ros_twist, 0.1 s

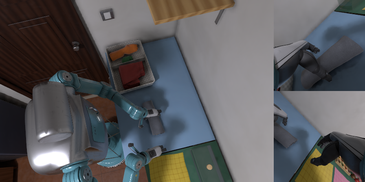R 407 -238 993, 11 1 -99, 99 0 11, 54, tips 15 12 125, 21 81 126, 4 81 125. L 475 -8 856, 0 0 -100, -100 0 0, 96, tips 15 11 123, 21 -101 126, 4 -105 126. Base. Camera 363 -256 2044, 5 37 -93, 95 -32 -7

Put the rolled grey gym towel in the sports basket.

right_twist: {linear: {x: 0.000, y: 0.000, z: 0.000}, angular: {x: 0.00, y: 0.00, z: 0.00}}
right_gripper: {position: 0.054}
right_thumb: {thumb_x: 0.000, thumb_y: 0.000, thumb_z: 0.000}
right_index: {index_x: 0.000, index_y: 0.000, index_z: 0.000}
right_middle: {middle_x: 0.000, middle_y: 0.000, middle_z: 0.000}
left_twist: {linear: {x: 0.000, y: 0.001, z: -0.025}, angular: {x: 0.00, y: 0.00, z: 0.00}}
left_gripper: {position: 0.096}
left_thumb: {thumb_x: 0.000, thumb_y: 0.000, thumb_z: 0.000}
left_index: {index_x: 0.000, index_y: 0.000, index_z: 0.000}
left_middle: {middle_x: 0.000, middle_y: 0.000, middle_z: 0.000}
cmd_vel: {linear: {x: 0.000, y: 0.000}, angular: {z: 0.00}}
